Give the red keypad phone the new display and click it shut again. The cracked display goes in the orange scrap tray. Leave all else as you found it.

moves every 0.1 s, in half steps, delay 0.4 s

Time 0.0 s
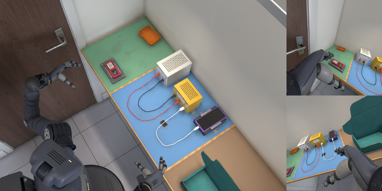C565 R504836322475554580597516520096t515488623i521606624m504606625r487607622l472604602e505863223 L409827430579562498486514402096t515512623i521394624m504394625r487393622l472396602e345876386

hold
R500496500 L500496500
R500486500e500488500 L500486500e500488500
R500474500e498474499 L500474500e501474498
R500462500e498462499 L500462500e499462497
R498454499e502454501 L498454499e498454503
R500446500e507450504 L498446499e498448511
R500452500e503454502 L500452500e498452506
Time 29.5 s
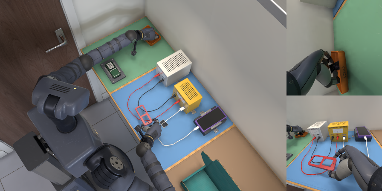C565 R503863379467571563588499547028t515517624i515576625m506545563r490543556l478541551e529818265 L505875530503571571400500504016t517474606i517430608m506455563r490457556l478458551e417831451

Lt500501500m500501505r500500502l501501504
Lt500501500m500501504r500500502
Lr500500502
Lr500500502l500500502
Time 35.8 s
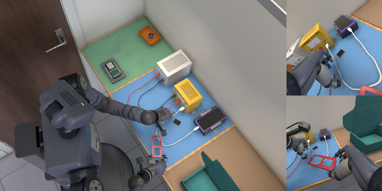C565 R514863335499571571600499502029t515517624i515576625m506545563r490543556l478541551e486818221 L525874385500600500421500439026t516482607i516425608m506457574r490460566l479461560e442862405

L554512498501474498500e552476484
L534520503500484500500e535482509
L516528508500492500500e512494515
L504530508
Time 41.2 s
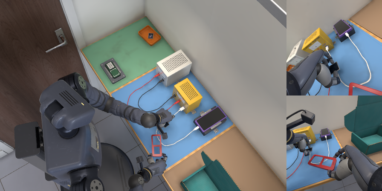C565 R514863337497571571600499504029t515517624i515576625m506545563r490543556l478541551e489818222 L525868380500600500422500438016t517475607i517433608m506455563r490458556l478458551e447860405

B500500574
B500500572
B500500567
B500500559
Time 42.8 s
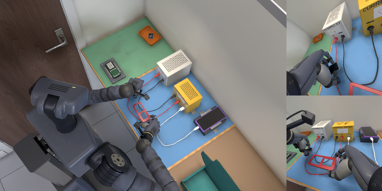C565 R500863384464571561586499551029t515517624i515576625m506545563r490543556l478541551e533818271 L489868427500600500461500408016t517475607i517433608m506455563r490458556l478458551e410860412

L448500549500524500500
Rt500522496 L436498561500530500500
L429500568500532500500
R498500503 L429500571500534500500e390474554
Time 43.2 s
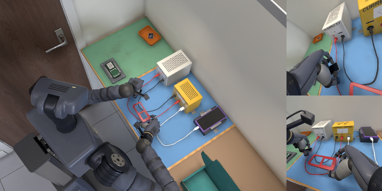C565 R501863384464571561586499551029t515517624i515576625m506545563r490543556l478541551e533818271 L488868428500600500459500409016t517475607i517433608m506455563r490457556l478458551e408860413

R487500520 L429500571500534500500
R472500539t502522496 L427498570500534500500
R455498564500498500500 L431500567498532499500
R444498581e495560605 L439502560499530497500
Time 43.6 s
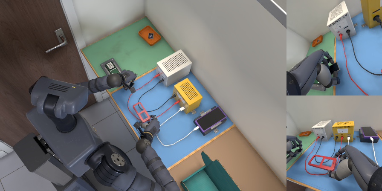C565 R500863384464571561586499551029t514517624i515576625m506545563r490543556l478541551e533818271 L476868440499600500441500419016t517475607i517433608m506455563r490457556l478458551e391859422

R439500589500498500500e489558618 L457512543500522500500
R439500589e479552618 L473522526500512500500
R441498586500498500500t503522496e472542611 L488528511
R445498579e469532602 L495530504500502500500
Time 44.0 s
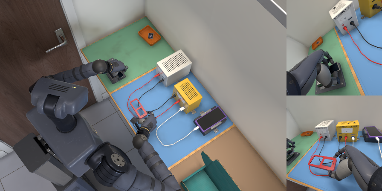C565 R495863392464571561586499552029t514517624i515576625m506545563r490543556l478541551e532826281 L460868455499600500423500436016t517475607i517433608m506455563r490457556l478458551e368850431

R456500562500498500500 L500520500
R470500542
R486498522 L501500498
hold
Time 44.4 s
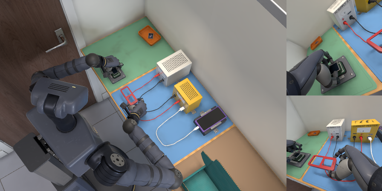C565 R482863411463571560585500553029t514517624i515576625m506545563r490543556l478541551e528837305 L454872462500600500416500445016t517475607i517433608m506455563r490457556l478458551e357844433

hold
hold
hold
L502502501
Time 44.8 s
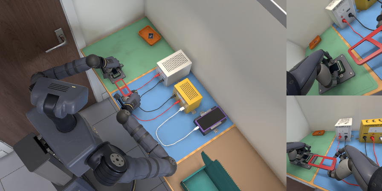C565 R475863421462571560584500554029t515517625i515576625m506545563r490543556l478541551e524840317 L454875462500600500416500446016t517475607i517433608m506455563r490457556l478458551e357845432

L503506502500498500500
L502508501
L500506500
L500506500
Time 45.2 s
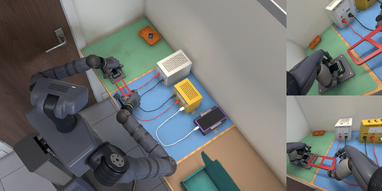C565 R475863421462571560584500554029t515517625i515576625m506545563r490543556l478541551e524840317 L454875461500600500416500446016t517475607i517433608m506455563r490457556l478458551e357845432

L500508500
hold
hold
hold
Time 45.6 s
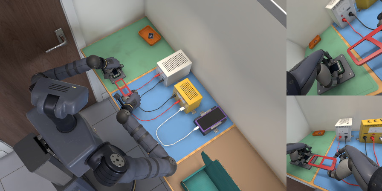C565 R475863421462571560584500554029t515517625i515576625m506545563r490543556l478541551e524840317 L454876462500600500416500445016t517475607i517433608m506455563r490457556l478458551e357845431

hold
hold
R500500500
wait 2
Lt500498499i501503500
Lt499500500i500501500
Lt500502500i500498500
Lt499503500i499497500
Lt499505500i499495500
Lt500503500i500495500m500501502r500501501l500501501
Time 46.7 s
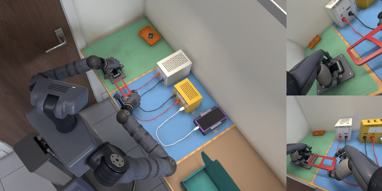C565 R475863420462571560584500554029t515517625i515576625m506545563r490543556l478541551e524840317 L454877462500600500416500445017t517476607i517433607m506455563r490457556l478458551e357846431

Lm500501504r500501502
Li500498500
L500496500m500501505r500502503l501502503
L500490500t500500499m500501505r500501506l501501505
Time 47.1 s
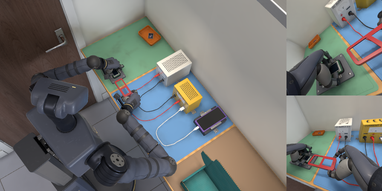C565 R475863421462571560584500554029t515517625i515576625m506545563r490543556l478541551e524840317 L454877462500600500416500445021t516479607i517430608m506455563r490457556l478458551e357846431

L500482500m500500506l501501504
L498480499r500500504
L500484500m500500503r500501503l500500502
L500492500r500500502
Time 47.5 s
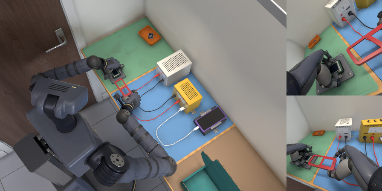C565 R475863420462571560584500554029t515517625i515576625m506545563r490543556l478541551e524840317 L454877462500600500416500445024t516480607i517427608m506456567r490459558l478460552e357846431

Lr500500502
Lm500500501l501500502
hold
hold
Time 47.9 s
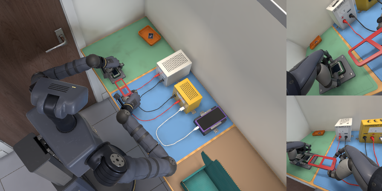C565 R475863420462571560584500554029t515517625i515576625m506545563r490543556l478541551e524840317 L454873462500600500416500445024t516480606i517427608m506456573r490460564l479461557e358845432

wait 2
L501482503501500498500t499508505i498491506
L500464507503500495500t499512513i499487516
L502460523509500487500t499513516i499490514
R498500503 L503470538513500480500i500495508
R491500518 L504476548517500475500i500497502
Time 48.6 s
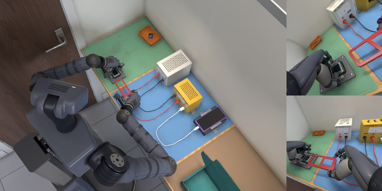C565 R475863420462571560584500554029t515517625i515576625m506545563r490543556l478541551e524840317 L454873462500600500416500445024t516480606i517427608m506457574r490460566l479461559e358845432

R482502538t503522496 L505478554519500472500t500501501
R470504559e475504560 L504480555520500470500t500501500
R464504577501500503500e467502574 L504480555520500470500
R458504585e457502579 L504480555520500470500
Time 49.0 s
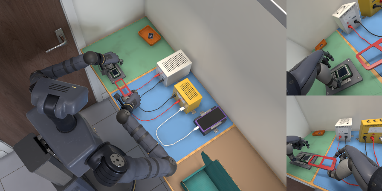C565 R475863421462571560584500554029t515517625i515576625m506545563r490543556l478541551e524840318 L455866467509599506417510445044t515494622i515414623m506457574r490460566l479461559e355843433

R457504587e451502578 L505480554520500470500
R460502586502500501500e449498577 L505482554518500469500
R462504583e450494568 L505482554518500469500
R470510564501500503500e459492552 L506482552520500470500
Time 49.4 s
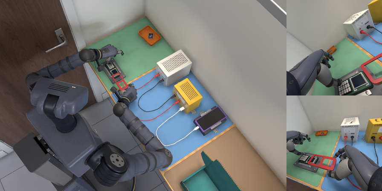C565 R469864432462570560584500554029t516517625i515576625m506545563r490543556l478541551e518841329 L457861479529594519422535449046t515495623i515411624m506457574r490460566l479461559e351843429

R480516542e478488536 L507484548518500473500
R491524518e495486523 L506488535513500480500
R498526506e499492509 L504490522510500485500
R500518500t500522495e499498502 L502494511
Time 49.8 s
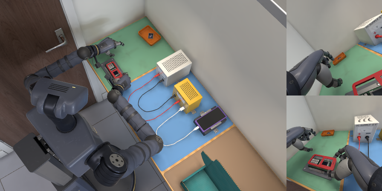C565 R460865451461570560584501554029t516517625i515576625m506545563r490543556l478541551e507841345 L459857491549581531432558455047t515496623i515411624m506457574r490460566l479461559e349843428

hold
hold
hold
hold
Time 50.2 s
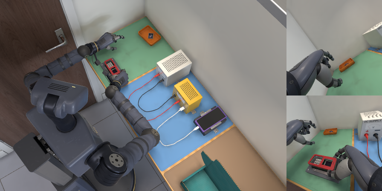C565 R457870457460569560584502554029t516517625i515576625m506545563r490543556l478541551e505839351 L460853499561569539442572462047t515496623i515411624m506457574r490460566l479461559e349841430

hold
hold
R502504501
R502510501
R503512499
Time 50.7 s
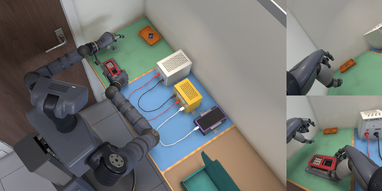C565 R457871457460569560584502554028t515517624i515576625m506545563r490543556l478541551e505839351 L460853500561568540443573463047t515496623i515411624m506457574r490460566l479461559e349841430

R501512498
R500512500
R500510500
hold
hold
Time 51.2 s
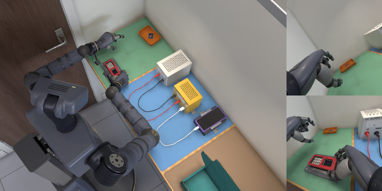C565 R457872457460569560584502554028t515517624i515576625m506545563r490543556l478541551e504839350 L460853500561568540443573463047t515496623i515411624m506457574r490460566l479461559e349841430

hold
R500500500
hold
hold
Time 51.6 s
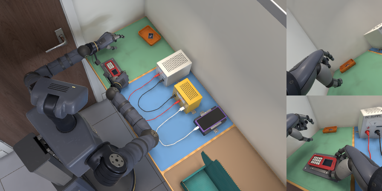C565 R457874457460569560584502554029t515517624i515576625m506545563r490543556l478541551e504840350 L460853500561568540443573463047t515496623i515411624m506457574r490460566l479461559e349841430

hold
Rt501511498i501489498
Rt500499500i500499500
Rt500499500i500501500
Rt500498500i500503500
Rt500497500i500504500
Rt500496500i500505500m500499503r500499502l500499501
Rm500499507r500498504l501498505
Rt500499500i500502500m500498507r500499503l500499504
Rm500500506r500499506l501498504
Rm500500505l501499504
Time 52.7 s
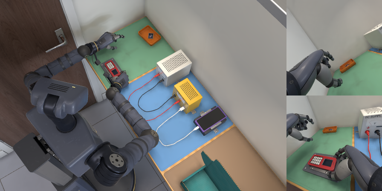C565 R457874457460569560584502554033t515513624i515579625m506545563r490543556l478541551e504840350 L460853500561568540443573463047t515496623i515411624m506457574r490460566l479461559e349841430

Rr500499505l501500504
Rr500500502
Rr500500502
R500494500l500500501
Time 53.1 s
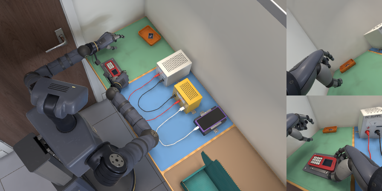C565 R457874457460569560584502554037t515511624i515582625m506543570r490541561l478540555e504840350 L460853500561568540443573463047t515496623i515411624m506457574r490460566l479461559e349841430

R500486500
R500478500
R498478503
R494484508t500508500i500492500
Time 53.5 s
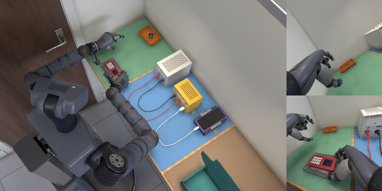C565 R457874457460569560584502554037t515511624i515582625m506543574r490540565l479539559e504840350 L460853500561568540443573463047t515496623i515411624m506457574r490460566l479461559e349841430

R490492515501500498500t500512500i500488500
R489496517499500497500t500511500i500488500e490492519
R488498518t500510500i500489500e488490521
R490500519t500503500i500494500
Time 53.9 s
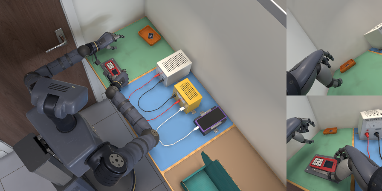C565 R457870457460569560584502554037t515511624i515582625m506543574r490540566l478539560e504839351 L460853500561568540443573463047t515496623i515411624m506457574r490460566l479461559e349841430

R488500518t500503500i500496500
R489500517499500497500t500500499i500498500
R489498517t501507498i501492498m500500499r500500499l500500499
R491502513t500503500i500499500m500500501r500499500l501500500
